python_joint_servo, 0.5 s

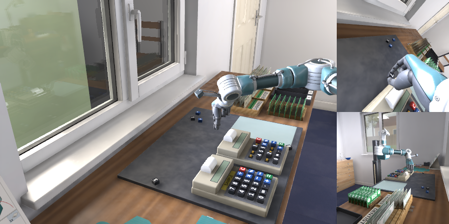R joints 90 61 -96 100 52 -91 102, 571 -356 860, 1 0 -100, 49 -87 1, 5, tips 15 34 124, 16 63 125, 7 44 64, -10 41 57, -22 41 52. Torso joints 590. Base. Camera 224 684 1413, 43 -80 -42, -88 -47 -1
arm.servo_j([1.575, 1.063, -1.677, 1.741, 0.910, -1.587, 1.773])
arm.gripper.move(0.005)
arm.move_thumb(0.015, 0.034, 0.124)
arm.move_index(0.016, 0.063, 0.125)
arm.move_middle(0.007, 0.044, 0.064)
arm.move_ring(-0.010, 0.041, 0.057)
arm.move_little(-0.022, 0.041, 0.052)
torso.move(0.590)
base.move(0.000, 0.000, 0.000)

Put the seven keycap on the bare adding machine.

arm.servo_j([1.579, 1.341, -1.633, 1.998, 0.965, -1.199, 1.140])
arm.gripper.move(0.000)
arm.move_thumb(0.016, 0.046, 0.120)
arm.move_index(0.018, 0.050, 0.121)
arm.move_middle(0.007, 0.045, 0.063)
arm.move_ring(-0.010, 0.043, 0.055)
arm.move_little(-0.022, 0.042, 0.051)
